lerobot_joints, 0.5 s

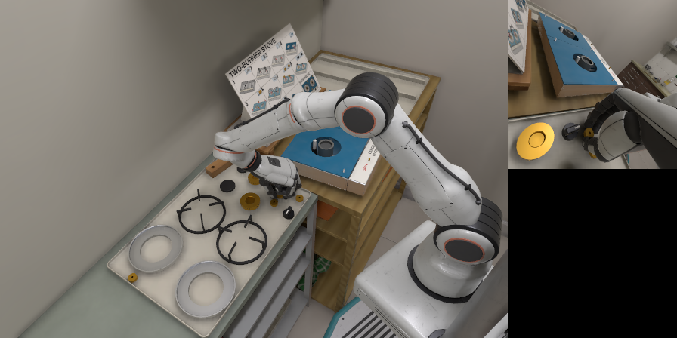R joints -26 39 90 -53 98 120, 559 129 25, 0 0 -100, -43 -90 0, 16, tips 22 49 176, 34 86 178, 9 85 178, -14 57 87, -30 57 78. Torso joints 494. Base. Camera -77 595 942, 60 -36 -71, -58 -81 -8
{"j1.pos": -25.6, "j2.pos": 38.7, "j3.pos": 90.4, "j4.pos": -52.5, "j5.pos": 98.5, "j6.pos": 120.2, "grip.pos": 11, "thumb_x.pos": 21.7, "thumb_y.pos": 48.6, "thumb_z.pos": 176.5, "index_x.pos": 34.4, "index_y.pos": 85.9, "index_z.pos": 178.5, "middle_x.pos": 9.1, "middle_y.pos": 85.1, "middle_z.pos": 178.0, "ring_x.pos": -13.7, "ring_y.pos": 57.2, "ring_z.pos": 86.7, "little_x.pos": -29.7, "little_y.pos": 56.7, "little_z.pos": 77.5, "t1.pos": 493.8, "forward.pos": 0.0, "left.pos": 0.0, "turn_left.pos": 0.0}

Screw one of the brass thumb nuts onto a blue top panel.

{"j1.pos": -25.5, "j2.pos": 37.6, "j3.pos": 90.4, "j4.pos": -53.0, "j5.pos": 99.8, "j6.pos": 119.1, "grip.pos": 0, "thumb_x.pos": 22.5, "thumb_y.pos": 60.9, "thumb_z.pos": 172.7, "index_x.pos": 33.2, "index_y.pos": 79.5, "index_z.pos": 176.0, "middle_x.pos": 8.9, "middle_y.pos": 79.2, "middle_z.pos": 175.9, "ring_x.pos": -14.6, "ring_y.pos": 58.9, "ring_z.pos": 80.3, "little_x.pos": -30.1, "little_y.pos": 58.5, "little_z.pos": 72.6, "t1.pos": 493.8, "forward.pos": 0.0, "left.pos": -0.1, "turn_left.pos": 0.0}
